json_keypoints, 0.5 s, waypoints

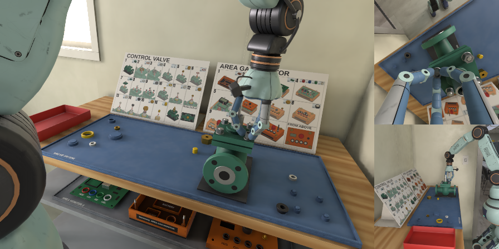R 376 -235 1026, 0 1 -100, 85 52 0, 13, tips 0 -14 146, 14 7 146, -12 7 146. Base. Camera -106 -242 1238, 86 30 -41, 36 -93 6
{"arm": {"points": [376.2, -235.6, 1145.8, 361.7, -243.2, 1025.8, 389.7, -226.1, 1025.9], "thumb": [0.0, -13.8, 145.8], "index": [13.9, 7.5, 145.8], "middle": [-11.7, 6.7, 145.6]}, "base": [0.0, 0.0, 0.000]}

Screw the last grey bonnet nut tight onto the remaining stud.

{"arm": {"points": [376.7, -235.7, 1146.2, 356.6, -243.6, 1026.3, 395.3, -226.0, 1026.2], "thumb": [0.0, -19.2, 146.4], "index": [19.0, 10.4, 146.1], "middle": [-16.2, 9.9, 145.8]}, "base": [-0.5, -0.3, 0.000]}
